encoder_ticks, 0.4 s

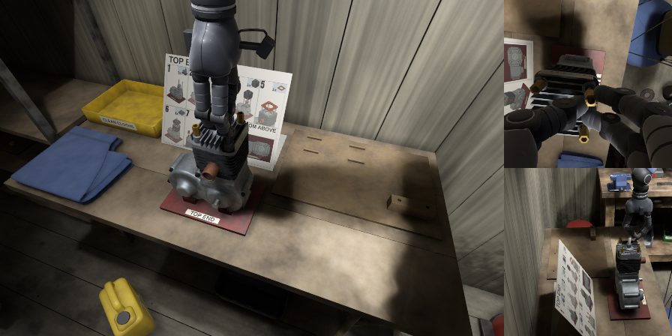R joints 134 9 -99 119 -65 37 29, 496 147 322, -1 1 -100, -100 7 1, 0, tips 0 -11 176, 15 15 178, -15 3 175. Torso joints 612. Base. Camera 133 13 607, 66 15 -74, 21 -98 0
3572,2151,922,3399,1313,2466,2377,0,0,-11,176,15,15,178,-15,3,175,612,0,0,2048

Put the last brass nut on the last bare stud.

3570,2150,921,3400,1314,2463,2378,0,0,-2,173,15,2,172,-15,2,175,612,0,0,2048
